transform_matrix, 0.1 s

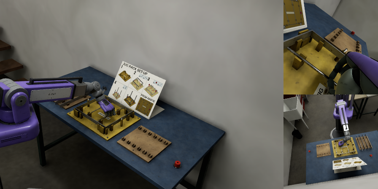R 631 105 29, 11 5 -99, 43 -90 0, 0, tips 18 39 104, 20 53 103, 7 33 70, -8 29 65, -17 31 57. Base. Camera -5 -1280 1105, 46 73 -50, 87 -49 9
matrix: 0.897 0.428 0.105 0.631 0.425 -0.904 0.051 0.105 0.117 -0.002 -0.993 0.029; gripper: 0.000; thumb: 0.018 0.039 0.104; index: 0.020 0.053 0.103; middle: 0.007 0.033 0.070; ring: -0.008 0.029 0.065; little: -0.017 0.031 0.057
base: 0.000 0.000 0.000

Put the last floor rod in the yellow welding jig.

matrix: 0.898 0.428 0.104 0.632 0.425 -0.904 0.052 0.105 0.117 -0.002 -0.993 0.025; thumb: 0.019 0.048 0.098; index: 0.022 0.044 0.096; middle: 0.007 0.032 0.070; ring: -0.008 0.029 0.064
